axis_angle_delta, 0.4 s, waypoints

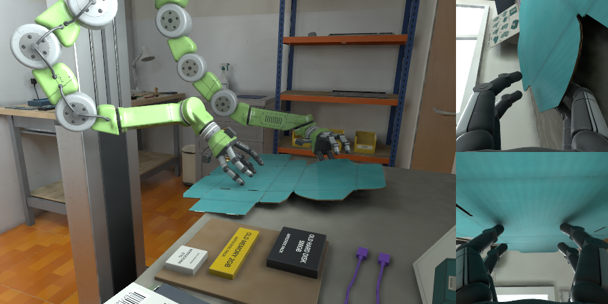R 451 -28 883, 77 -1 -64, 0 100 0, 90, tips 19 -53 147, 18 53 147, -18 53 146, -18 -53 147. L 687 133 907, 58 -78 -23, -10 21 -97, 34, tips 18 26 147, 18 -24 146, -18 -25 146, -18 25 147. Base. Camera 715 -885 1189, -35 90 -27, 93 37 1

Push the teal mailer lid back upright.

right position: -0.4 -0.1 -1.7; rotation: -0.03 -1.00 0.00 7.2; gripper: 9.0; index: 0.0 0.0 0.0; middle: 0.0 0.0 0.0; ring: 0.0 0.1 0.0
left position: -0.1 0.0 0.0; rotation: 0.81 -0.59 0.05 0.2; gripper: 3.5; thumb: 0.0 0.0 0.0; index: 0.0 -0.1 0.1; middle: 0.0 -0.1 0.0; ring: 0.0 0.0 0.0
base: 0.0 0.0 0.0
